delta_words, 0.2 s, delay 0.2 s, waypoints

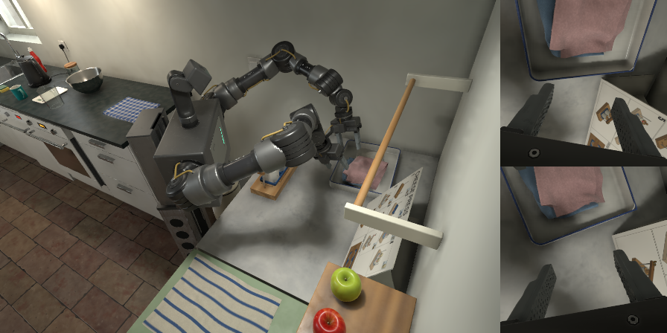R 228 841 899, 46 89 7, 75 -34 -57, 66. L 299 830 999, 15 92 -35, 75 -34 -57, 66. Base. Camera 1026, -10 66 75, 99 14 0

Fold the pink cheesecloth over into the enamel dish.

R away 1 tipnear 1 tipright 1 L down 1 away 1 tipright 1 B435506387
